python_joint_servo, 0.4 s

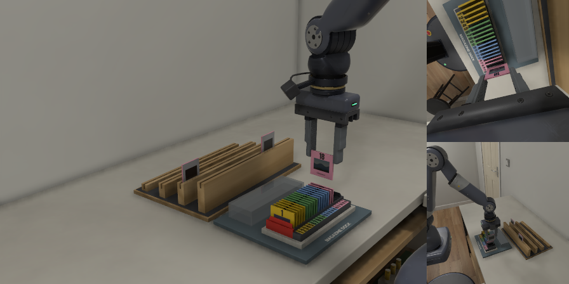R joints 8 32 102 0 47 -104, 446 -55 125, 0 0 -100, 99 10 0, 49. Torso joints 540. Base. Camera -107 641 458, 75 -58 -33, -62 -78 -3
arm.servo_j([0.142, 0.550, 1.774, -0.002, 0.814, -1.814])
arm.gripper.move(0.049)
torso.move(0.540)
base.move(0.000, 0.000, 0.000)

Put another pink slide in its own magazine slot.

arm.servo_j([0.145, 0.547, 1.802, -0.008, 0.792, -1.857])
arm.gripper.move(0.044)
